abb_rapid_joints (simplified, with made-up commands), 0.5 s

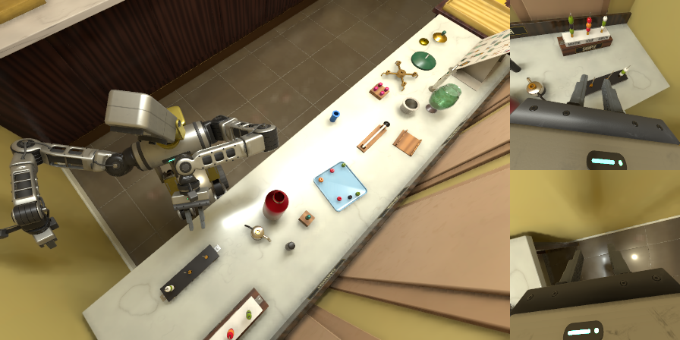R joints 58 122 -36 121 -86 98 78, 236 -530 970, 13 -39 -91, -95 -31 0, 45. L joints 131 24 -84 110 -98 84 78, 433 -1 1097, 77 -19 -61, -23 -97 1, 28. Torso joints 242. Base. Camera 618 96 1905, -33 18 -92, 41 91 4
T_ROB_R: MoveAbsJ [58.1,122.2,-35.8,121.1,-85.8,98.5,77.6], v10, fine, tool0;
T_ROB_R: g_MoveTo 45.2;
T_ROB_L: MoveAbsJ [130.6,23.6,-84.4,110.0,-98.3,83.6,77.5], v10, fine, tool0;
T_ROB_L: g_MoveTo 27.5;
Set_torso [242.0];
Set_base [0.0,0.0,0.0];

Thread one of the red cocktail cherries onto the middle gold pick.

T_ROB_L: MoveAbsJ [134.9,42.9,-81.5,112.5,-89.2,88.3,63.5], v300, fine, tool0;
Set_base [-0.2,0.1,0.0];
